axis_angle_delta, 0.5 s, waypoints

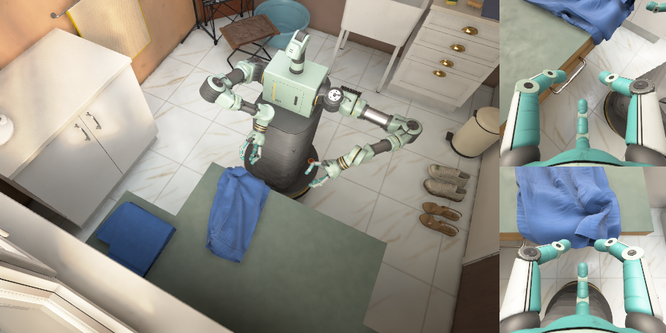R 439 -32 867, 69 0 -72, -36 -87 -35, 42, tips 0 -30 146, 25 14 146, -25 15 147. L 404 286 880, 50 -58 -64, -45 -81 38, 56, tips 0 36 146, 32 -18 147, -31 -18 146. Base. Camera 1133 342 2183, -43 -23 -87, -47 88 0

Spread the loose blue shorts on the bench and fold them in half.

right position: 1.7 -0.4 -2.7; rotation: 0.79 0.19 -0.59 0.9; gripper: 4.8; thumb: 0.0 -0.2 0.0; index: 0.2 0.2 0.0; middle: -0.2 0.1 0.0
left position: 0.0 0.1 -0.1; gripper: 5.6; thumb: 0.0 0.1 0.0; index: 0.0 0.0 0.0; middle: -0.1 0.0 0.0
base: 0.0 0.0 0.0
